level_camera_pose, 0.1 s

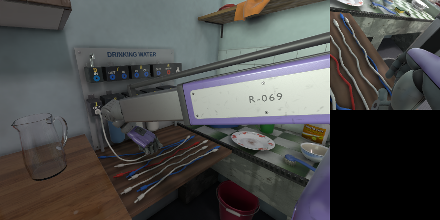R -73 363 560, 9 98 18, 94 -2 -34, 8, tips 18 29 104, 18 67 105, 6 36 87, -9 31 79, -18 32 70. Base. Camera 462, -1 31 95, 100 3 0
R482591390509598518594498466008t500500500i500500500m500500500r500500500l500500500 B500500500

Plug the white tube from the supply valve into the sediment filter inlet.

R481592395507598520595500468002t500504500i501496499r500500499l500500501
